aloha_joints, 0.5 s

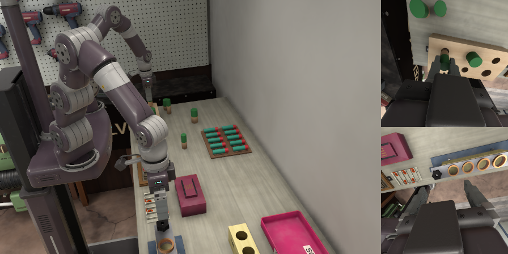R joints 47 23 -5 118 0 44 -47, 305 -450 224, 0 0 -100, 0 -100 0, 94. L joints 42 18 28 104 -1 30 -40, 325 425 127, 0 1 -100, 2 -100 -1, 23. Torso joints 759. Base. Camera 302 -1106 843, 13 85 -52, 98 -18 -6
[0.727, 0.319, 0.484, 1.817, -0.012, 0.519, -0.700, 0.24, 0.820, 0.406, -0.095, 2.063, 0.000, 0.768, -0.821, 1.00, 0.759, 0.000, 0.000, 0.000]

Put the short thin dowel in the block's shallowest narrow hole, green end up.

[0.727, 0.346, 0.505, 1.811, -0.012, 0.477, -0.700, 0.00, 0.820, 0.406, -0.095, 2.063, 0.000, 0.767, -0.820, 1.00, 0.759, 0.000, 0.000, 0.000]
